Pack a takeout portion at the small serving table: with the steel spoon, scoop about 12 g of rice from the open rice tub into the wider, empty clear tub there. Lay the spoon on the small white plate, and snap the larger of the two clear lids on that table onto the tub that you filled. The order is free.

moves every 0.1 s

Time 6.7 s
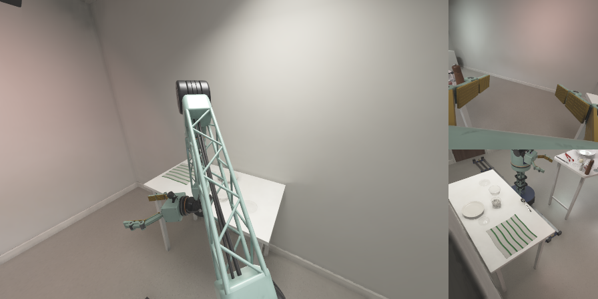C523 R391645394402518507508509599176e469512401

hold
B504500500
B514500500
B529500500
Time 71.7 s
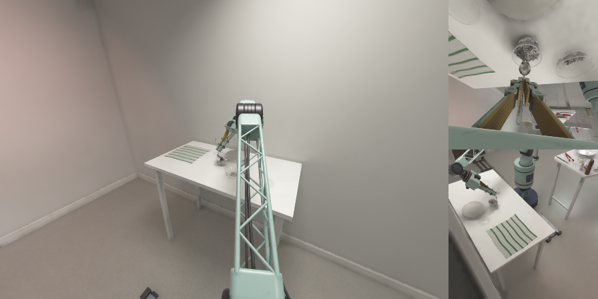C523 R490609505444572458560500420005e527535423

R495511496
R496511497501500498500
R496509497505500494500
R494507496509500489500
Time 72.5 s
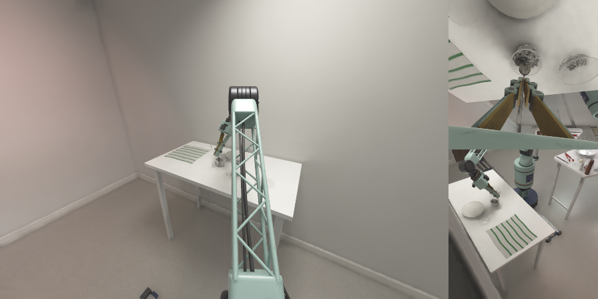C523 R484616501460587471560500420005e516514411

R493504495514500481500
R494505496513500481500
R495506497513500482500
R497506498513500482500
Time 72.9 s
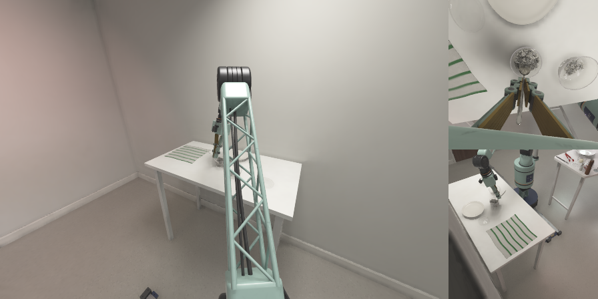C523 R482618500482598487560500420006e506500399

R499505499512500483500
R499504500512500484500
R498503499512499484500
R496501497512500484500
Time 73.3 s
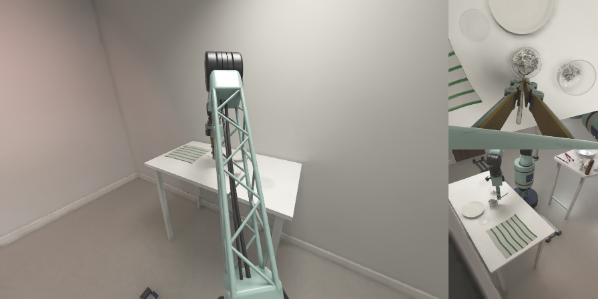C523 R482621499504600503560500420005e496491389

R494500496512500483500
R494500496512500483500
R493500496512500482500
R494500496513500482500
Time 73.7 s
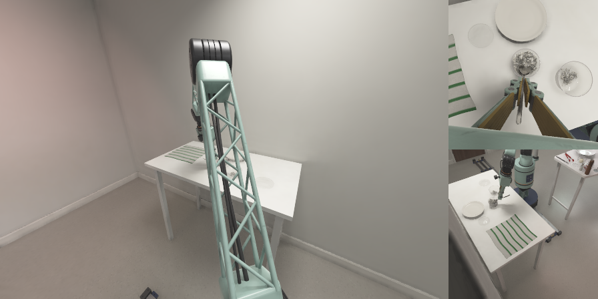C523 R480621498523596517560500420005e486486381

R493501496513500482500
R494501496512500483500
R493499496512500483500
R494495495511500484500
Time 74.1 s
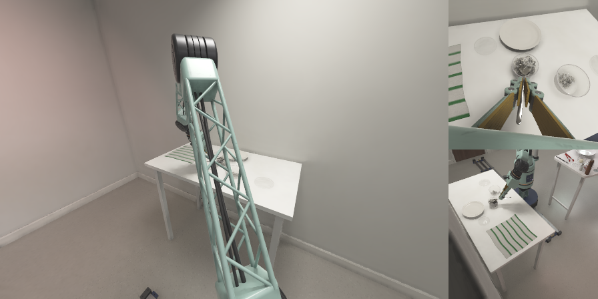C523 R477622496545582535560500420005e476485376

R497492489510501486500
R502492481507502489500
R508494469504503494500
R514496460501504498500
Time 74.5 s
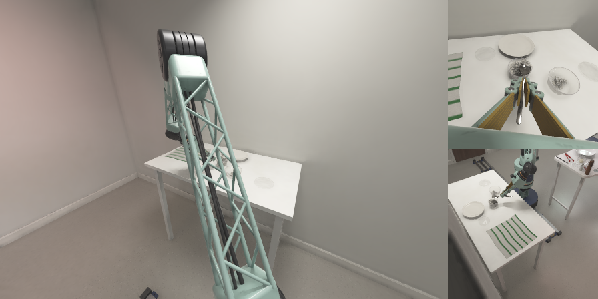C523 R477619490557571543560501420005e470484371

R518498456499505500500
R518498455497505501500
R517499455497506501500
R518499456497506501500
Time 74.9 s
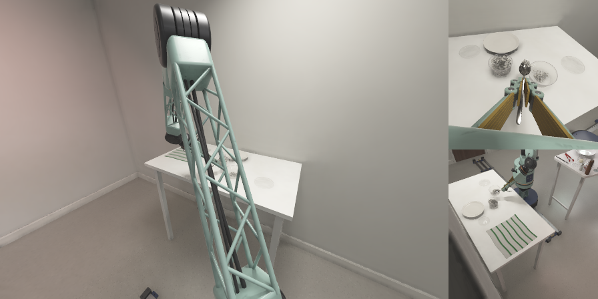C523 R485618470558570540555502417005e474476361

R517498463496505503500
R517497472494504506500
R516495486491504511500
R514494499490502514500
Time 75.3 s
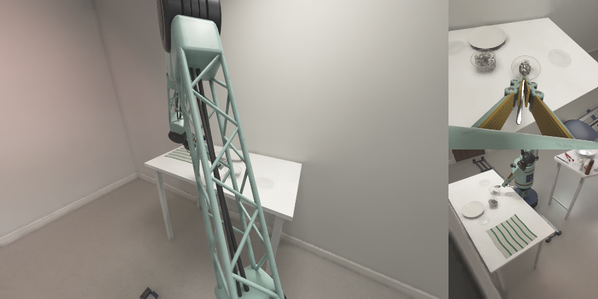C523 R492617458555577534552501414005e481469353

R511494506491501513500
R507496505495500509500
R503498503498500505500
hold
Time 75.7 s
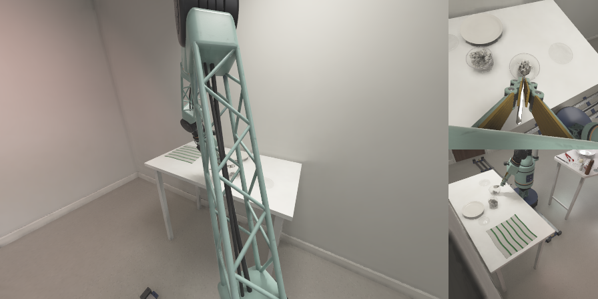C523 R495616459543586526551500414005e489467352

R500499501
hold
hold
hold
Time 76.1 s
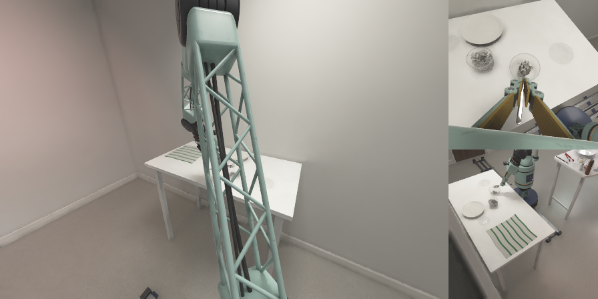C523 R495615460543586526551500414005e489467352

R501499500498500503500
R502498501496500506500
R504496502493500511500
R505496503491501515500
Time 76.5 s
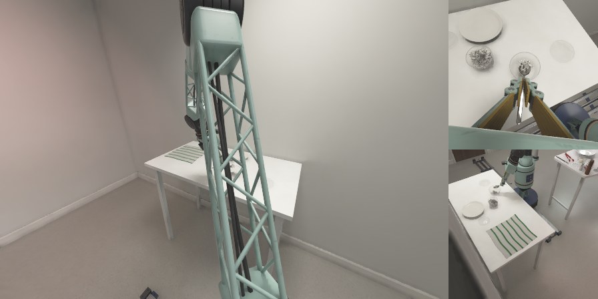C523 R496615460537590521551499414005e493467352

R507495504490500518500
R507496505490500519500
R508495505490500518500
R509495505490500518500
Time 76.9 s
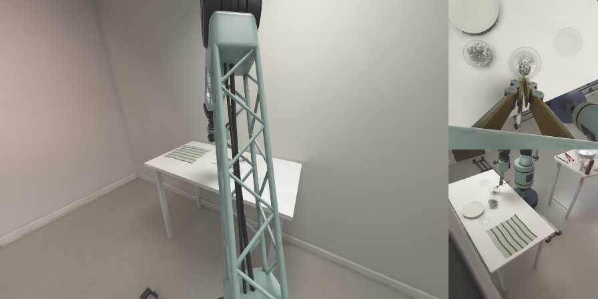C523 R499613462514599508551499414005e502467356

R510494506490500518500
R511495506490500519500
R511495507490500519500
R511496507490500518500
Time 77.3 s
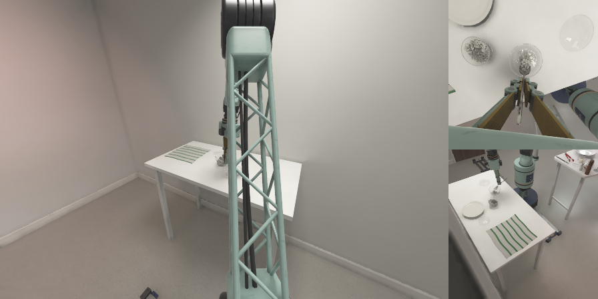C523 R503610464490599494551500414005e513472364

R512497508490501518500
R513498507489501518500
R514498507489500519500
R513499508489500519500
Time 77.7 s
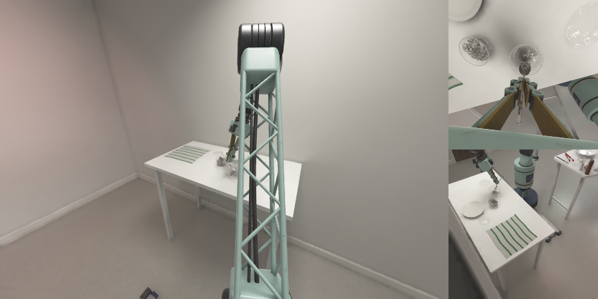C523 R508609467467592481551500414005e525481377

R513500508489500519500
R514501508489500519500
R514502508489500519500
R514504508489500519500
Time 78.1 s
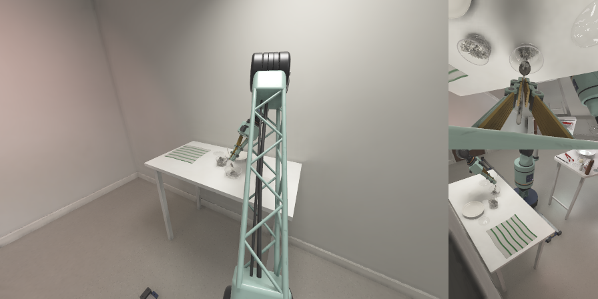C523 R513608470446578468551500414005e537494392

R514505507489500519500
R513505507489501519500
R510501505491501515500
R506496503494500510500
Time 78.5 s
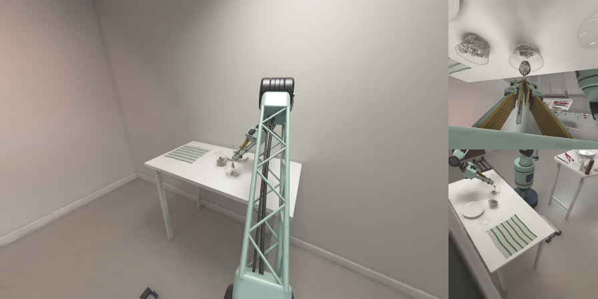C523 R518610473430559459551500414005e548511404

R498485498499500501500
R491477496504500493500
R484474498507499488500
R481478508508498487500
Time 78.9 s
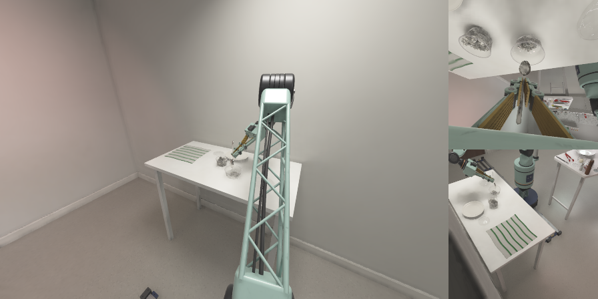C523 R516602473433563461550500414005e545505400

R475487524506497490500
R470494537504496493500
R467501546502496496500
R466502548502497498500
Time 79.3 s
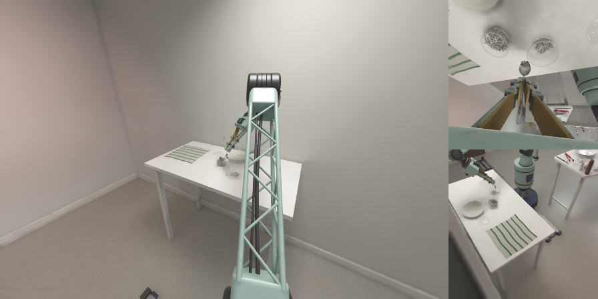C523 R506598483444573462555499416005e533508405

R466502547503497499500
R468501545503497500500
R475502534502498500500
R484502522
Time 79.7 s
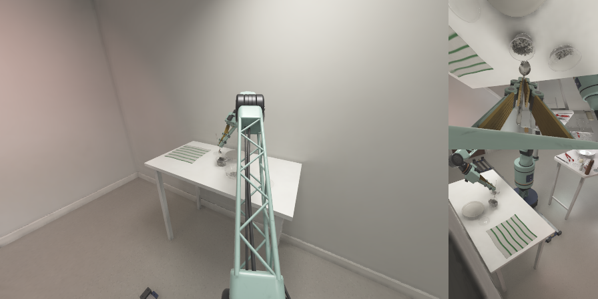C523 R492598503450577460561498420005e525526419

R492501511501501502500
R497501506
R499501502
hold
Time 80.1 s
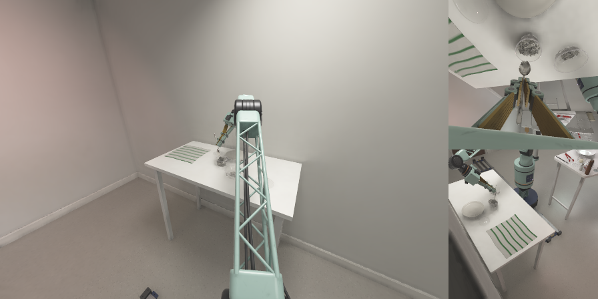C523 R489598506449577461560500420005e524530421

hold
hold
hold
hold
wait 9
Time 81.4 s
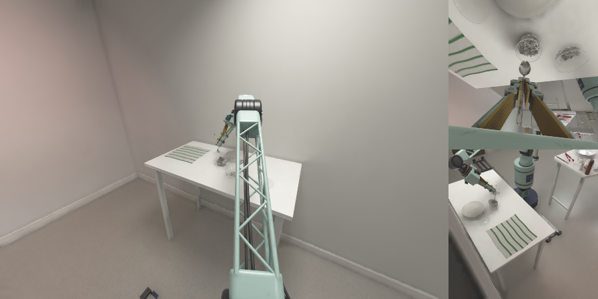C523 R489598506449577462560500420005e524530421

hold
hold
hold
hold
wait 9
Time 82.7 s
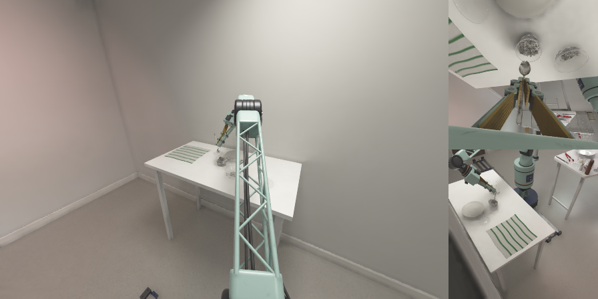C523 R489598506449577462560500420005e524530421

hold
hold
hold
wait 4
R501508500499500501500
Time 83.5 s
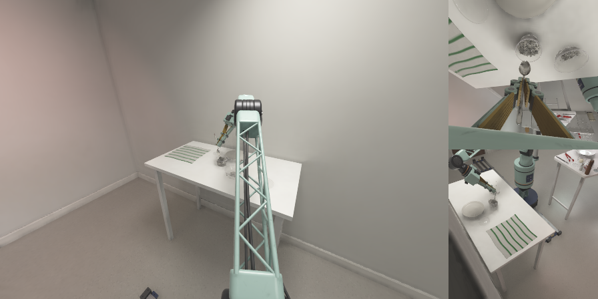C523 R489598507449577462560500420005e524530421

R502516500499500502500
R502524500498500504500
R501525498497500504500
R498522497497500504500
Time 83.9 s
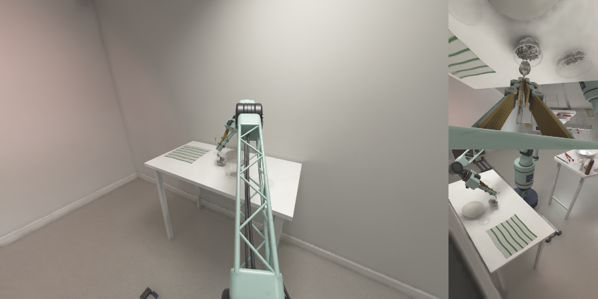C523 R490608506445573459560500420005e526534423

R495515495497500504500
R495511496
R496511497500500499500
R495509497504500494500
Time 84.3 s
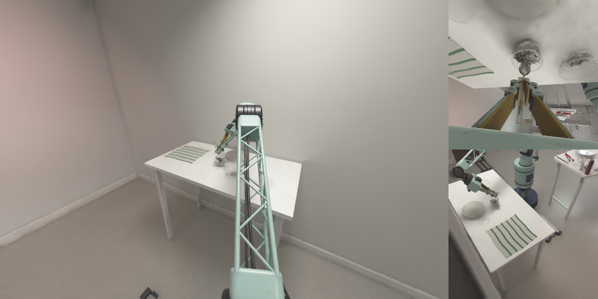C523 R488612505443570457560500420005e526536424

R494507495508500489500
R493504494512500485500
R492503494514500482500
R492502494514500481500
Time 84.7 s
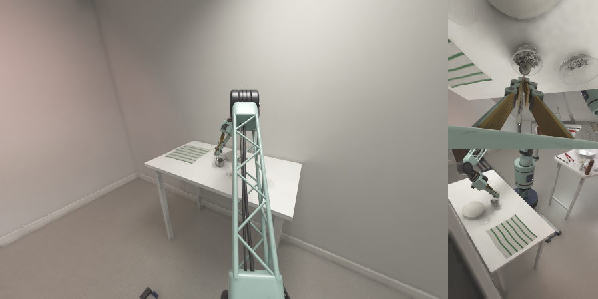C523 R485615502455583467560500420005e519520415

R492503494514500481500
R493504495514500481500
R494505496514500481500
R496505497513500482500
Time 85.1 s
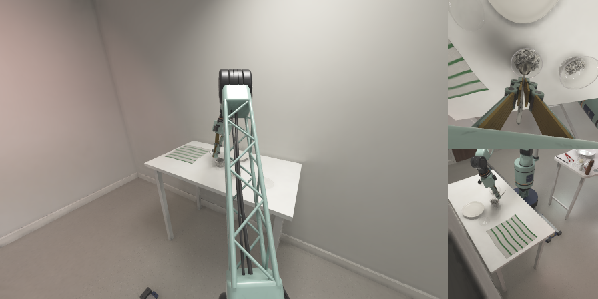C523 R482618500479597485560500420005e508503402

R497505498513500482500
R498505499512500483500
R498504499512500484500
R499503499512500484500
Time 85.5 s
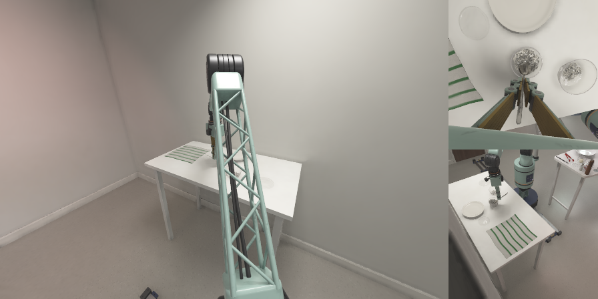C523 R482621500500600501560500420005e499493392

R497501498512500484500
R495499497512499483500
R493499496512499482500
R493500496512500482500
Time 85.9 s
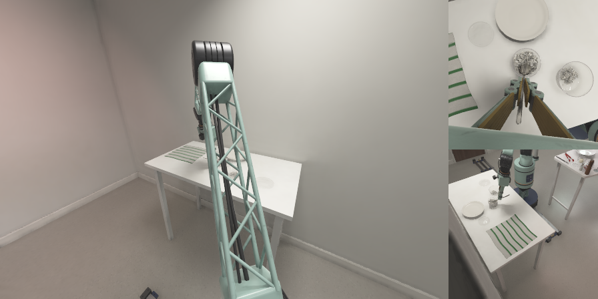C523 R480621498522596517560500420005e489487383

R493501496513500483500
R494501496513500483500
R494500495513500483500
R493500496512500483500
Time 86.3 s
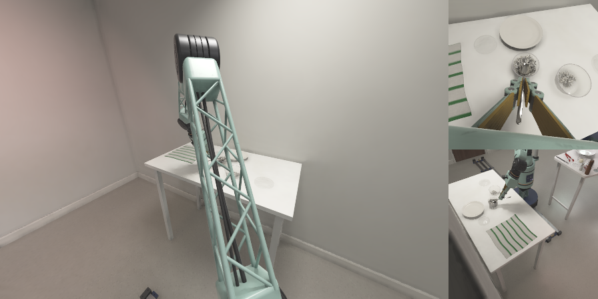C523 R478622497540586531560501420005e479485377

R493496495511501483500
R496492490510501486500
R501491482508502489500
R508493471504503494500
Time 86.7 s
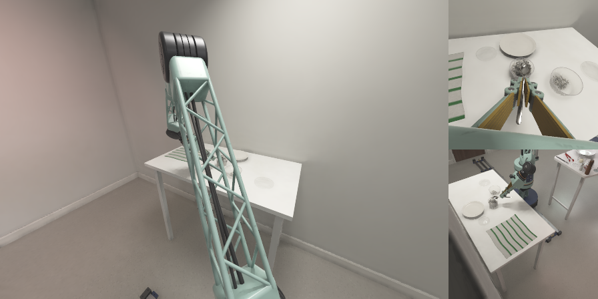C523 R477619491556571543560501420005e470485373

R513497462501504497500
R517498457499505500500
R517498455498505501500
R518498455497505501500
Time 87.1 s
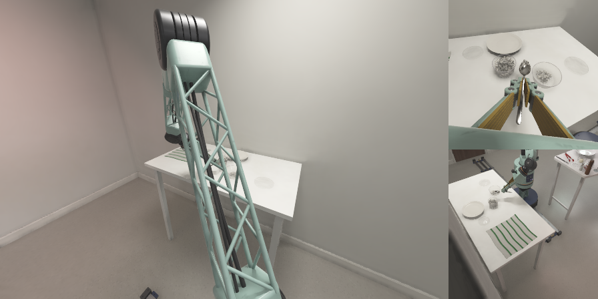C523 R484618473558570541556502417005e472478364

R518499456497506501500
R517497463496505503500
R516497473494505506500
R516496487491504511500
